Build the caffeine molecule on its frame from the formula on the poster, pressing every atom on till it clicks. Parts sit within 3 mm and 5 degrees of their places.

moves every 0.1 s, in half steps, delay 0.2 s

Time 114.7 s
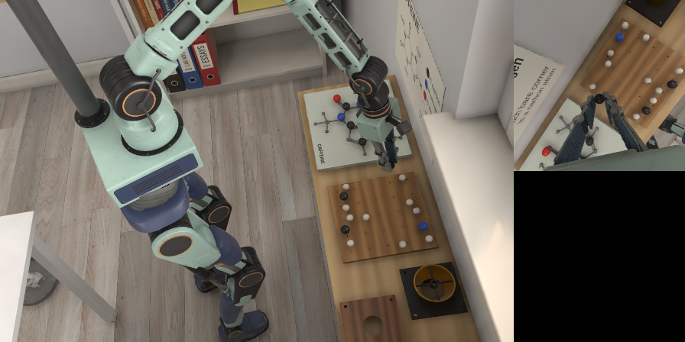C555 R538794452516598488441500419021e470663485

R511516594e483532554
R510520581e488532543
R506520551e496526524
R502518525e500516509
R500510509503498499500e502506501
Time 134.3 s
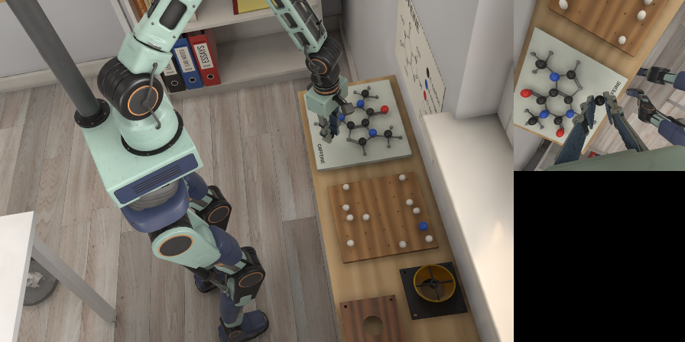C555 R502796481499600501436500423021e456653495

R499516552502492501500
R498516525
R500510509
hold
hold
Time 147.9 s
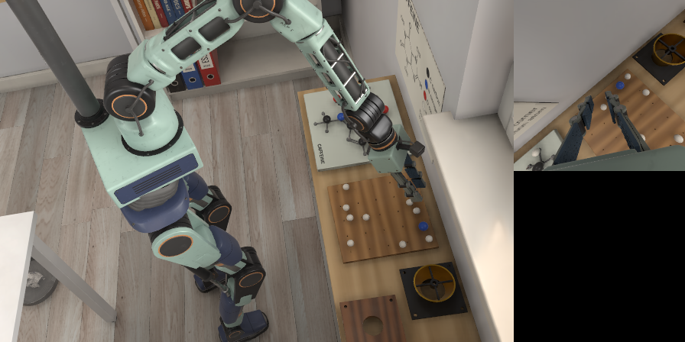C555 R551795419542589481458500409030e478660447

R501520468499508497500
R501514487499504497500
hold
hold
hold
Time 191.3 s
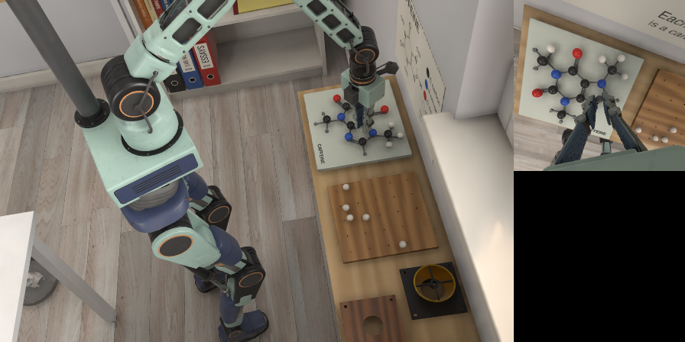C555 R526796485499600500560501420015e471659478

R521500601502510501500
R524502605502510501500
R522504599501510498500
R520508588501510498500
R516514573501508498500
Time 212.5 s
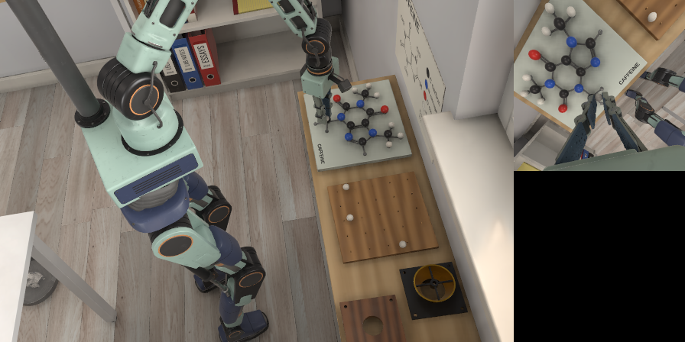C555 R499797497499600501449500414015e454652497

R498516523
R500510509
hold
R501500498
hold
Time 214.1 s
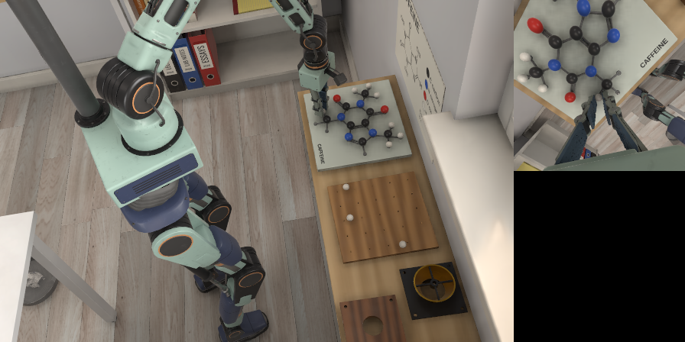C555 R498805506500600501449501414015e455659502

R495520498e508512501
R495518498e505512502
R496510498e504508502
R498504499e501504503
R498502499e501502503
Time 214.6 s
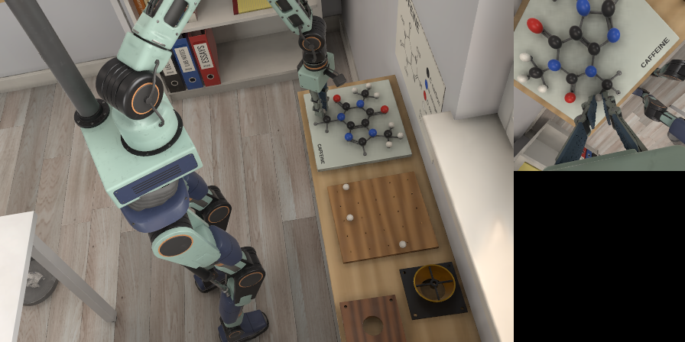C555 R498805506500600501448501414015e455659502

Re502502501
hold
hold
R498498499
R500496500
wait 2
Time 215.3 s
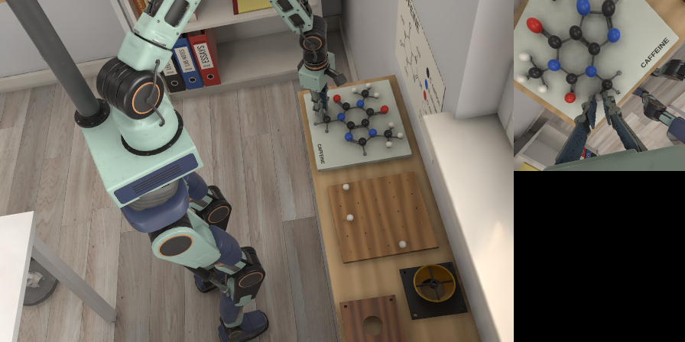C555 R498805506500600501448501414015e455659502

hold
R500496500500500500510
R500496500500500500508
hold
hold
R500494500
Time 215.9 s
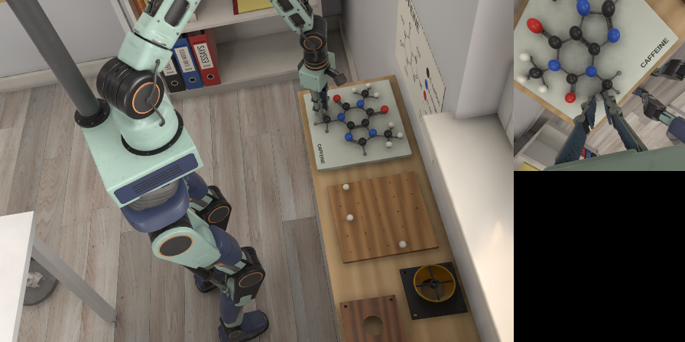C555 R498805506500600501448501414024e455659502

R500482500
R502472486500496500500
R505468459500492500500
R509474430499486502500
R511484406499482502500
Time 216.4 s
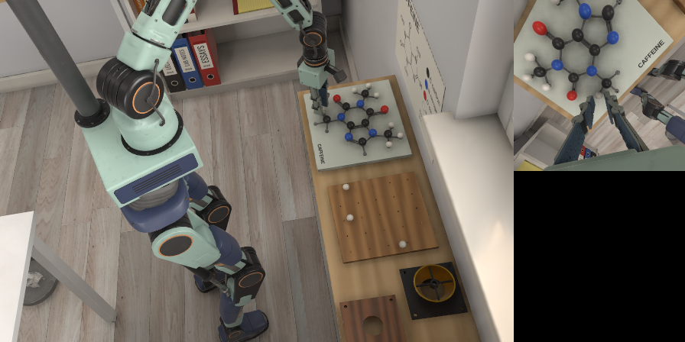C555 R498801503500600501450501413024e454654499

R511494396500480500500
R511500391500478500500
R512500389500478500500
R513500392500478500500
R514500390498478499500
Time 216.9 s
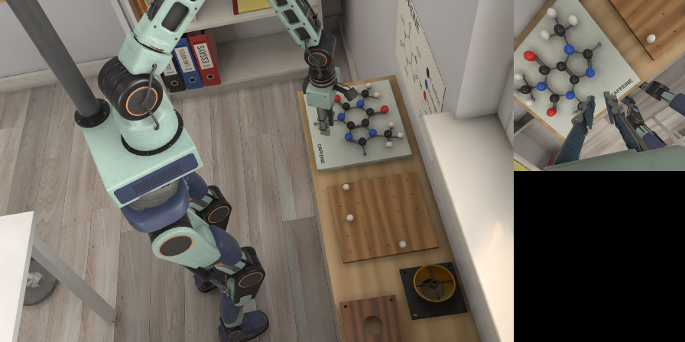C555 R501798477499600501467501406024e464649479

R513500392498478499500
R511500391499478502500
R513500392499480502500
R512502389500480500500
R512502389500478500500
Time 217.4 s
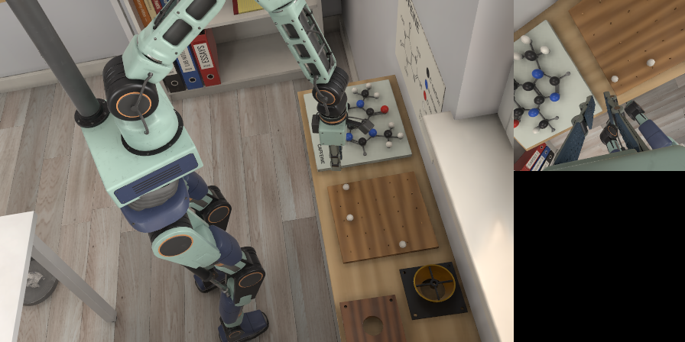C555 R505797448499600501487501401024e470649457

R512504400498480499500
R510510413498482499500
R506516437500488500500
R504520462500494500500
R502516486498496499500
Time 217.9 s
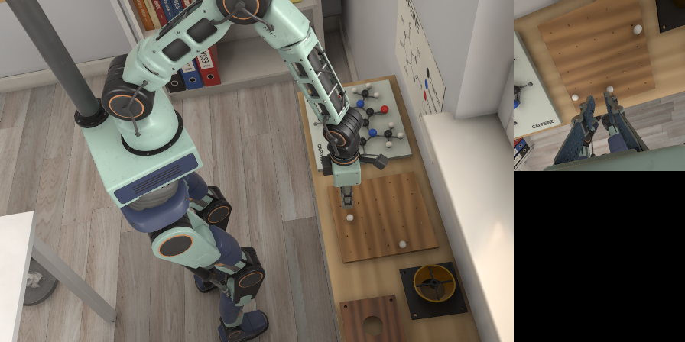C555 R509799421499600501505501400024e473652438

hold
R502500501
hold
hold
R500500500
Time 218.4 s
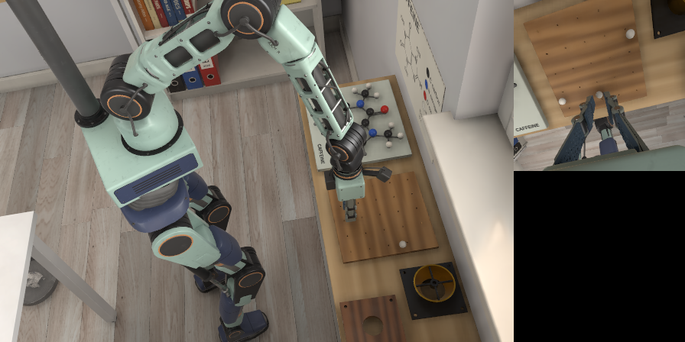C555 R509802418500600501508501400023e474654436

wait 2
R500512500
R500524500
R502526501
R500522500
R500514500
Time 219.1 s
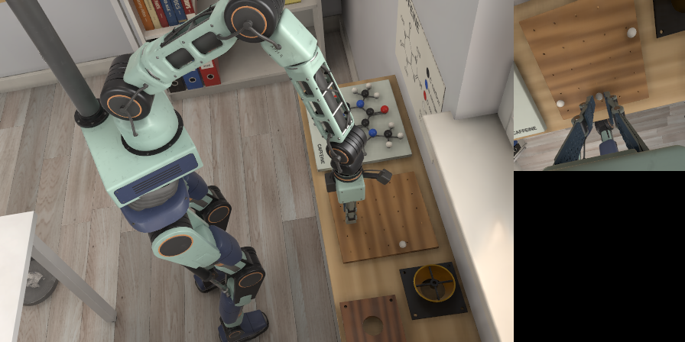C555 R510806418499600501508501400023e476657436

R500508500
R500504500
hold
hold
R500500500500500500476
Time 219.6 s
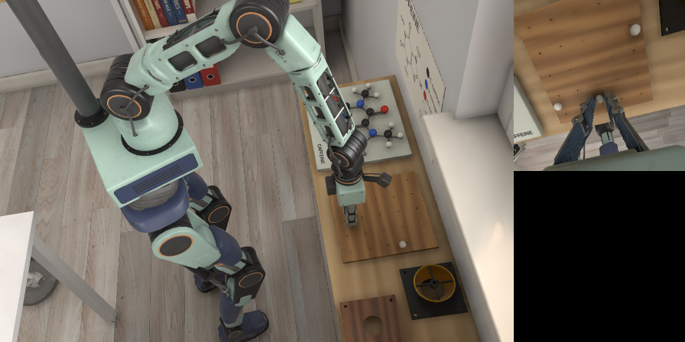C555 R510808418500600501508501400023e477659435

hold
hold
hold
hold
hold
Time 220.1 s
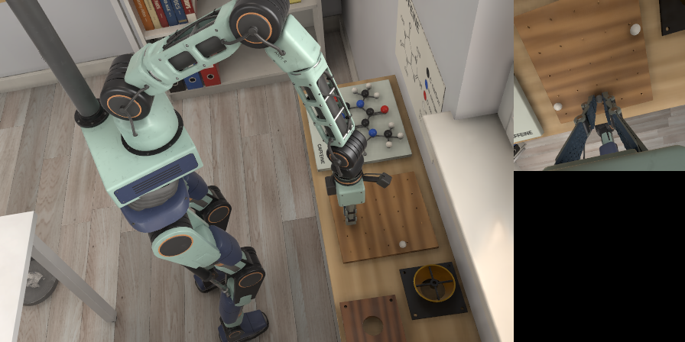C555 R509808418499600501508501400016e477659435

hold
hold
R500488500e496492509
R499474502e490482513
R497458516e481468522
R493450534e476458533
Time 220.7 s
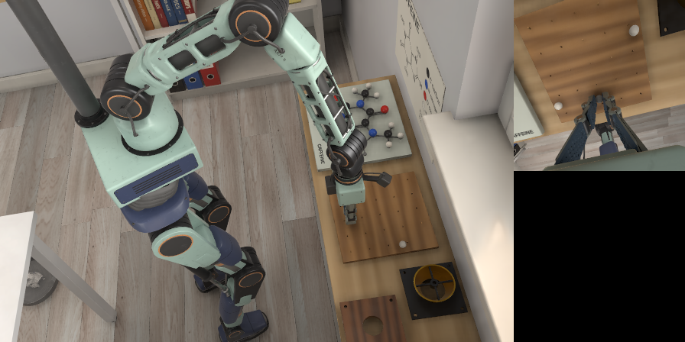C555 R510805418500600501508501400015e476657436

R488458562e476462549
R482476586e479470561
R479490600e485480568
R481496601e488486567
R479500602
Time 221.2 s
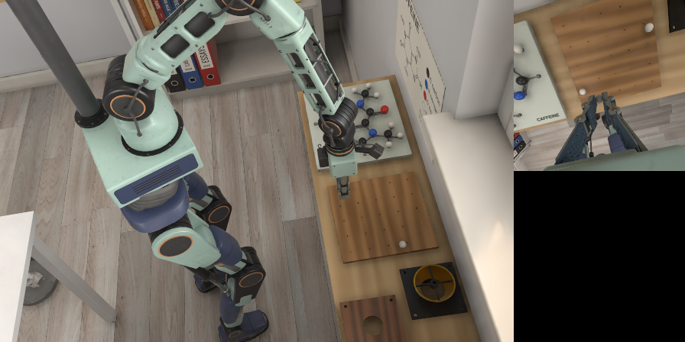C555 R506796436500600500508500400015e470648450

R481500601
R481500601
R479500600
R479500600
R479500602
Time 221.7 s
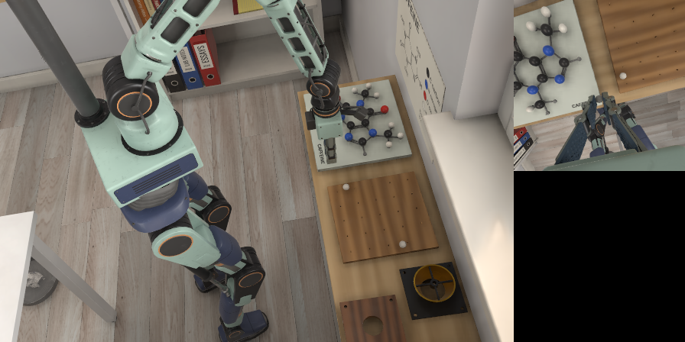C555 R500796463499600500508500400015e465646468

R479502600
R481504597
R483508589
R485514572503500499500
R491516549
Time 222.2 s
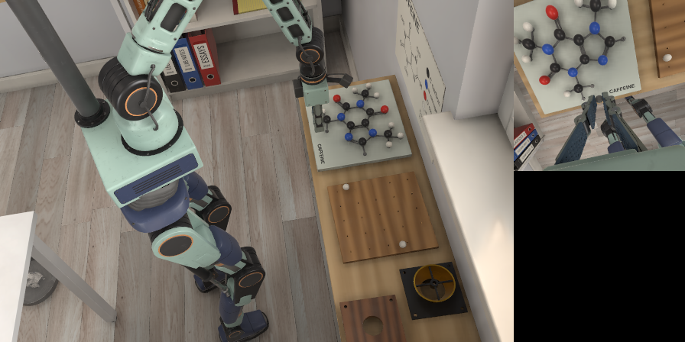C555 R494797489499600500508500400015e458648486

R497516523
R499510508
R499504502500502500500
hold
hold
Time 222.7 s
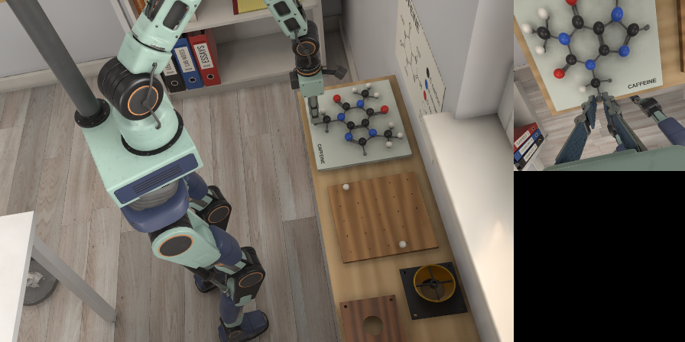C555 R493800496499600501507501400015e458650490

hold
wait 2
R501508498
R501516498
R500518500
R500516500
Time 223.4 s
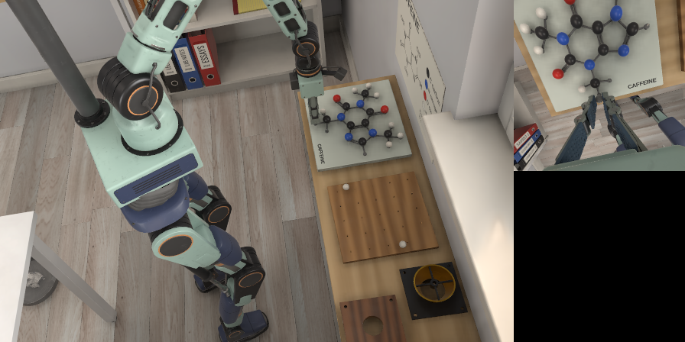C555 R493802496499600501507501400015e459652490

R498516499
R496518498
R497516497
R497516497
hold
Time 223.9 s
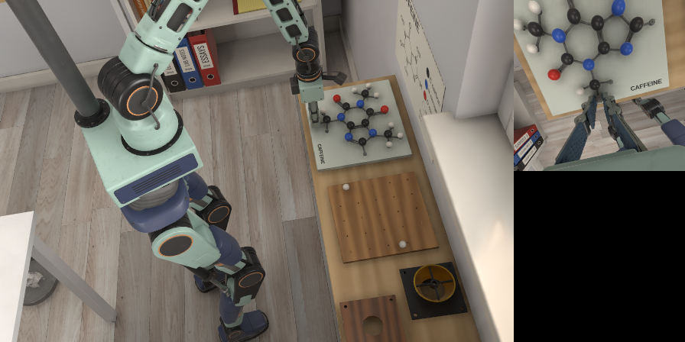C555 R492805496500600501507501400015e461654490

hold
R499510497
R499504497
R499502497
hold
hold
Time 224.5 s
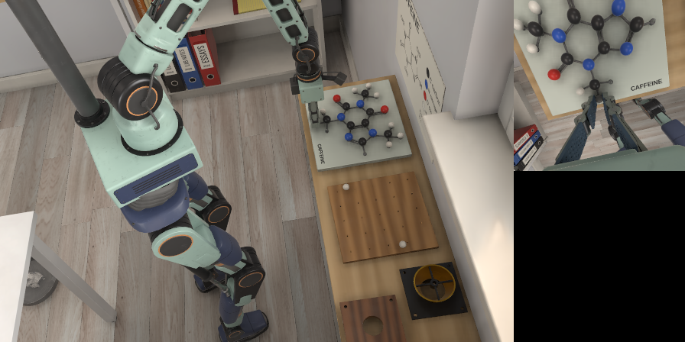C555 R492805496500600501507501400015e461654490

R501500498
R501496498
hold
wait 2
R500496500500500500510
R500496500500500500508
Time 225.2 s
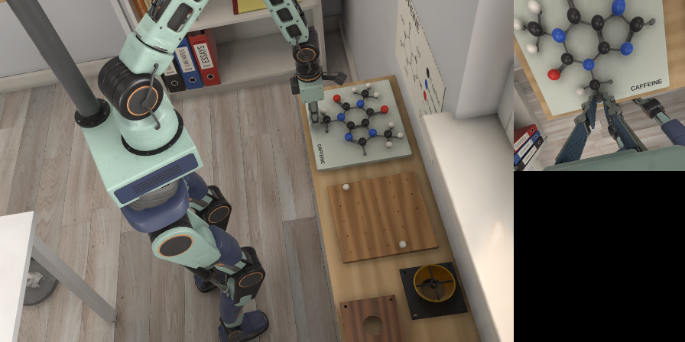C555 R492805496499600501507501400015e461654490

hold
R500500500
R500494500
R500484500
R503474488
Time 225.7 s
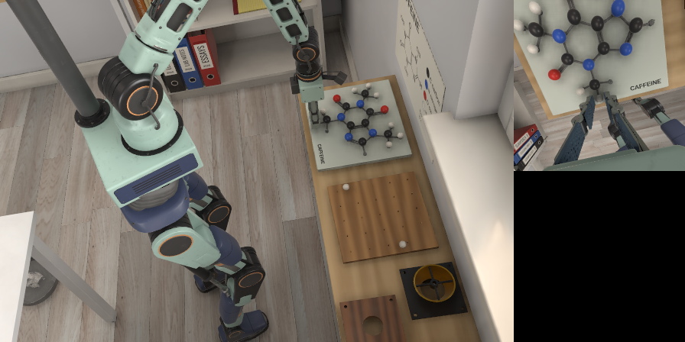C555 R493804496500600501507501400024e460653490

R508468466
R517474442
R522484420
R525494408e524494447
R525498404e525500443
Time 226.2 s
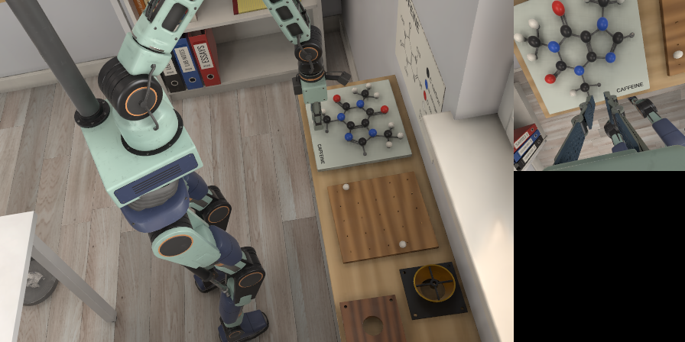C555 R496798485500600501507501400024e461648482

R524500406e527502440
R525500404
R526502402
R526502407498498499500
R523506414
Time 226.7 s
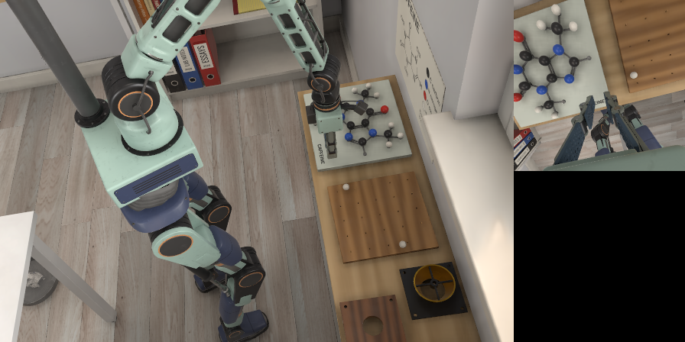C555 R503798459500600502507502400024e468648464

R521512424
R516516444
R509518469
R501514487
R502506496
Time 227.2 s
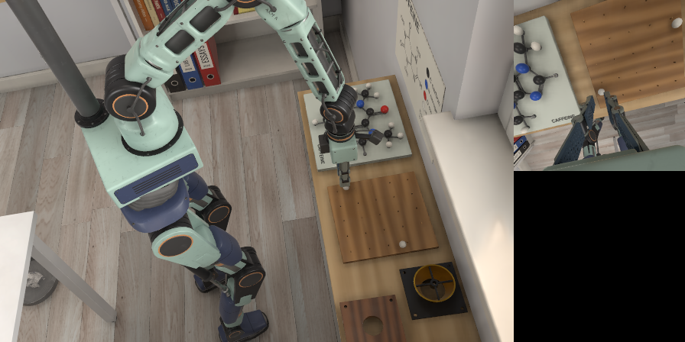C555 R508801441500600501508501400024e473652452

hold
R500500500
hold
R500500500
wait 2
R500512500
R497524501
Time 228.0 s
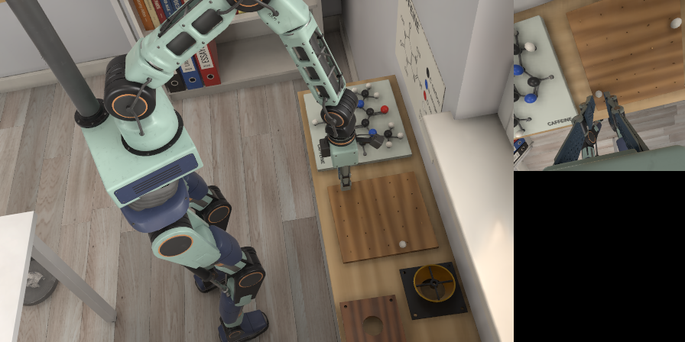C555 R508802441500600501508501400024e473652452

R497526501
R500520500
R502514501
R500508500
R500504500
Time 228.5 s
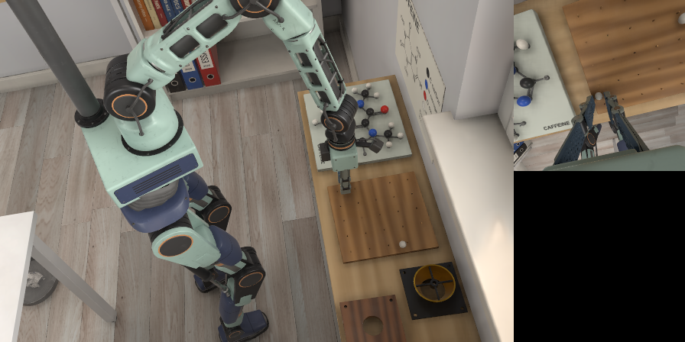C555 R508807441500600501508501400024e476657451

hold
hold
R500500500500500500476
hold
hold
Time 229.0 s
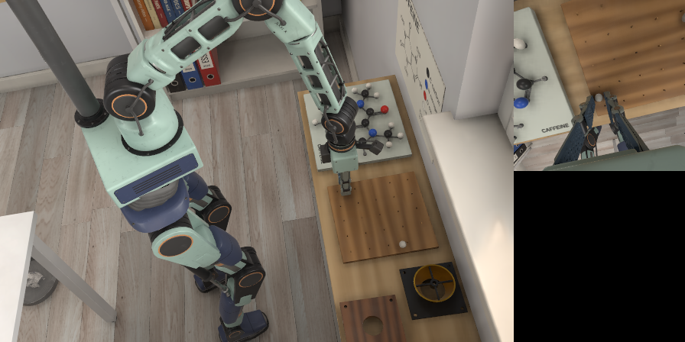C555 R508808441500600501508501400024e476657451

hold
hold
hold
hold
hold
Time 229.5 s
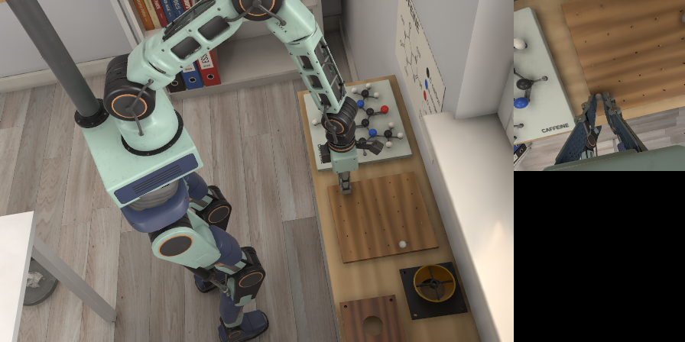C555 R508808441500600501508501400016e476657451

R500488500
R498474504
R496456518500494500500
R495450537499486502500
R490458568499476502500
R486476590500466500500
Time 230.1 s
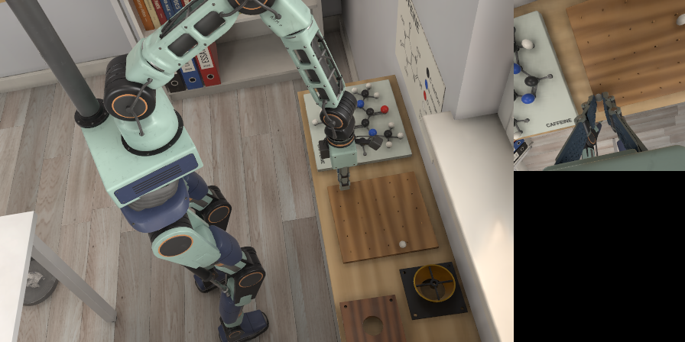C555 R508801444500600501511501401016e471650455

R484490600500462500500
R483498602502462501500
R484502600502464501500
R485504598502464501500
R484508589500466500500
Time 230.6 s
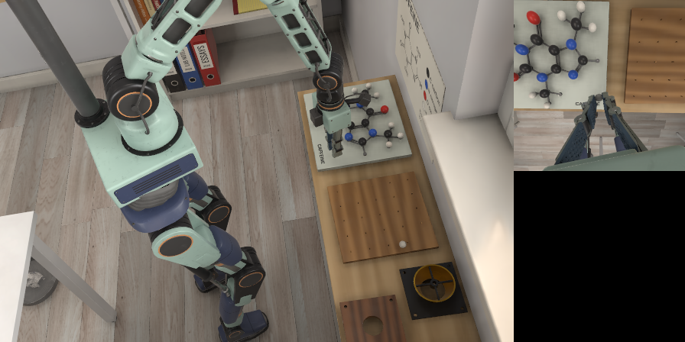C555 R503796468499600501542501409016e466647469

R488514576500472500500
R491518549502482501500
R496518524502490501500
R499510508
hold
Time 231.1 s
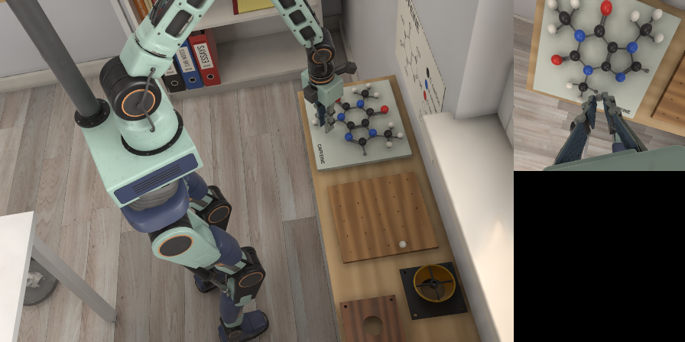C555 R500800487499600501563501422016e465650479

hold
hold
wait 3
R501508498
R501516498
R500520500
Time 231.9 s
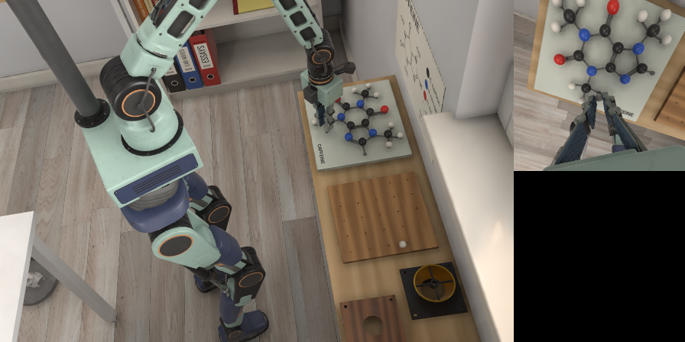C555 R500800488499600501563502423016e465651478

R500518500
R500516500
R498518499
R498516499
R496520498
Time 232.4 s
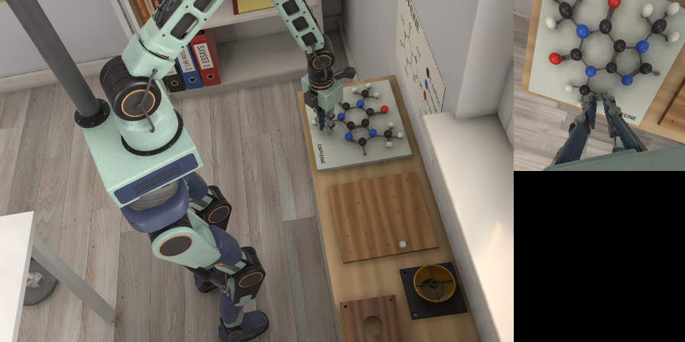C555 R500805488499600501563502423016e468654479

hold
hold
R499510497
R501504498
hold
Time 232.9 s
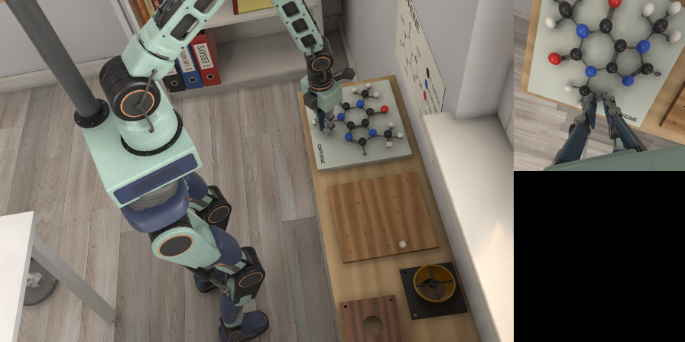C555 R500805488499600502563502423015e468655478

hold
R501500498
R501496498
hold
hold
hold
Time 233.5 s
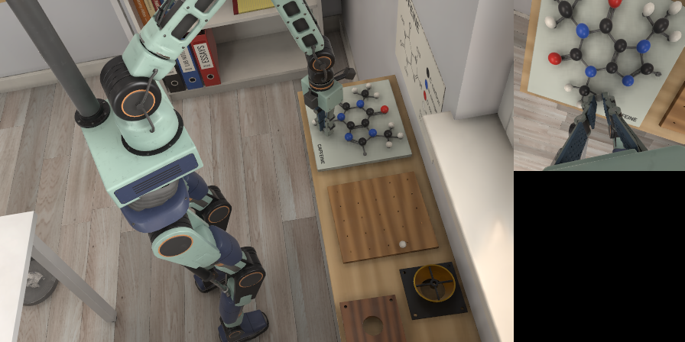C555 R500805488499600501563502423015e468654479

R501496498498500499510
R501496498498500499508
hold
hold
R500494500
R500482500
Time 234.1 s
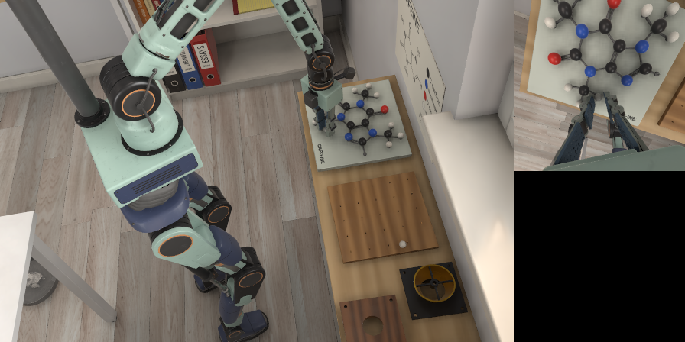C555 R500805488499600501563501423024e467654479

R506472487
R514466464503502499500
R526470437503502497500
R536482415504502495500e511486435
R541494402504502495500e520496426
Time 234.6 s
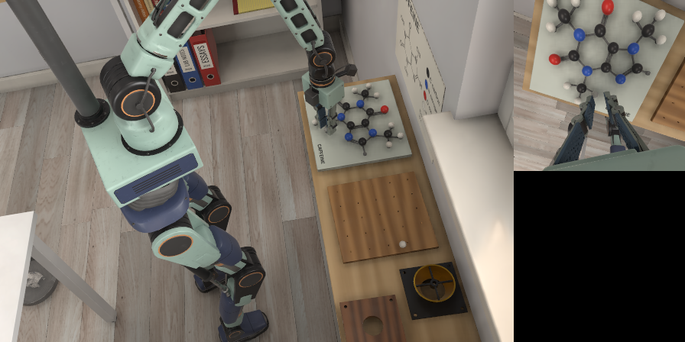C555 R502799483500600502563501422024e466649472

R542500396502504495500e521502418
R543500399502504495500e518506414
R541500402504502495500e515508417
R540500400504502495500
R541500398503504493500
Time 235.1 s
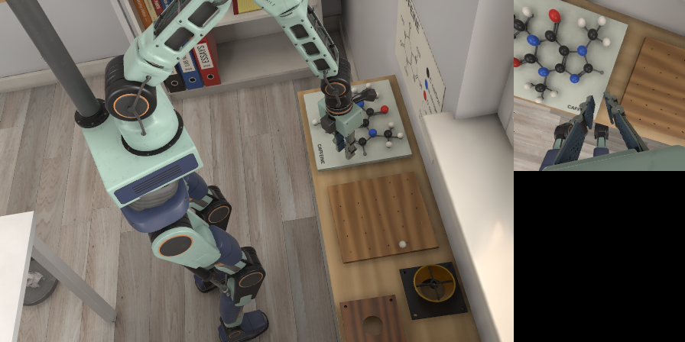C555 R513797457505600505561501421024e471649450

R542500401503504493500
R542500401502502495500
R540500400502502495500
R540500400505502494500
R540500400505504494500
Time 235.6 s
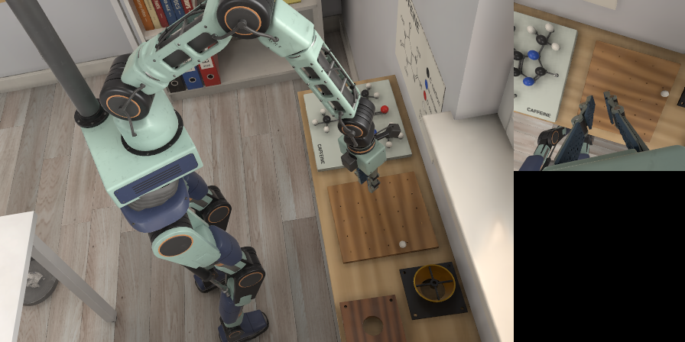C555 R525797429510599508559501419024e472654429

R543502399503504493500
R539506408502502495500
R533510421502502495500
R525514439
R515516467
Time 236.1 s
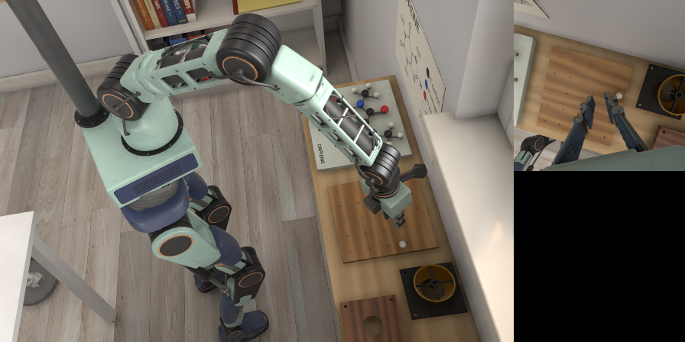C555 R536798403515598512557501418024e472664411

R508512486
R502506495
hold
hold
hold
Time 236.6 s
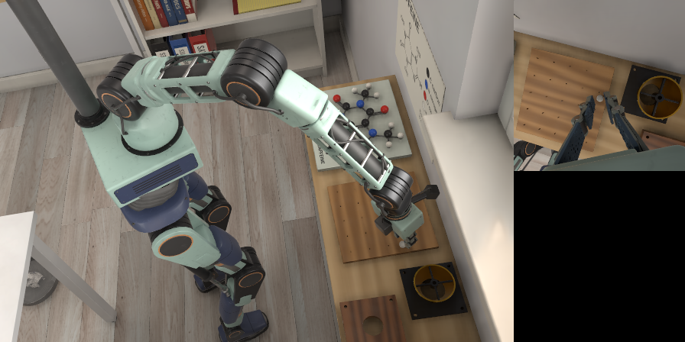C555 R539801396516598512557501418024e472668408

hold
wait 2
R501514503
R500528504
R500530504
R499522502501500498500
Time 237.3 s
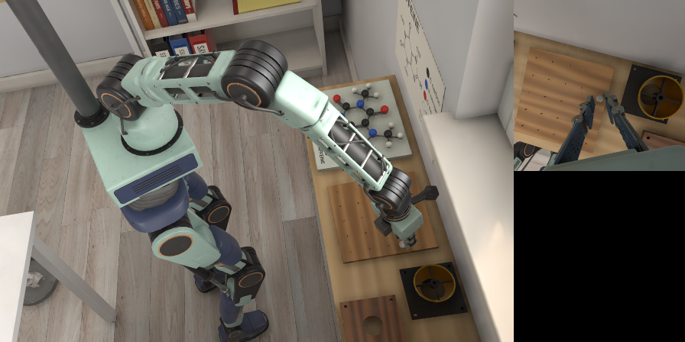C555 R539804397516598512556501417024e473669408

R499514502
R500508500
hold
R500502500
R500502500500500500476
